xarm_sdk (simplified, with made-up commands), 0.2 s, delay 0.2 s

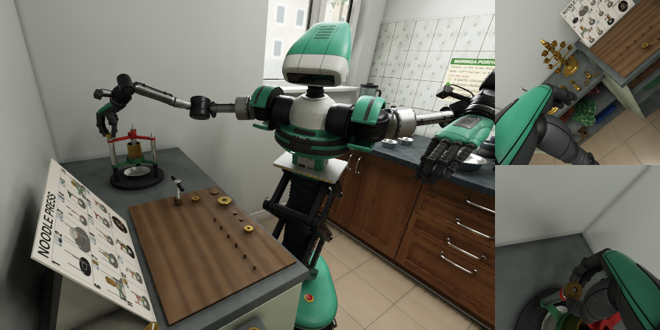R 517 -653 237, 1 0 -100, 21 -98 0, 22, tips 14 28 124, 24 65 125, 6 64 125, -10 43 56, -22 42 51. L 321 412 321, 1 0 -100, -87 50 -1, 96, tips 15 12 123, 21 -106 124, 4 -106 125, -13 -107 122, -28 -104 102. Base. Camera 1003 339 539, -77 -51 -39, -57 82 5
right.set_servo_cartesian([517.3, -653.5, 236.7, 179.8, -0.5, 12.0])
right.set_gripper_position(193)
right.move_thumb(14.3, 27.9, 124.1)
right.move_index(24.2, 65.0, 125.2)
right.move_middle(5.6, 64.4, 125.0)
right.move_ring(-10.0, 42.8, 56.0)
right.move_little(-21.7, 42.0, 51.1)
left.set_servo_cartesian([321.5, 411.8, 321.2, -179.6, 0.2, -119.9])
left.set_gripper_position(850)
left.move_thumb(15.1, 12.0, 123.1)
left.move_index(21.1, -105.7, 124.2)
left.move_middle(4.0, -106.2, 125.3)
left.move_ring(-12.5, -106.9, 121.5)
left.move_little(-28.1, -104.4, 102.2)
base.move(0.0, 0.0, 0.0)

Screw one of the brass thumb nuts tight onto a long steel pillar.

right.set_servo_cartesian([518.0, -653.6, 235.3, 180.0, -0.2, 1.1])
right.set_gripper_position(208)
right.move_thumb(14.6, 26.9, 124.3)
right.move_index(24.3, 66.8, 125.1)
right.move_middle(5.6, 65.2, 125.0)
right.move_ring(-10.1, 43.0, 55.8)
right.move_little(-21.9, 41.9, 51.4)
left.set_servo_cartesian([321.9, 411.5, 321.3, -179.6, 0.2, -119.9])
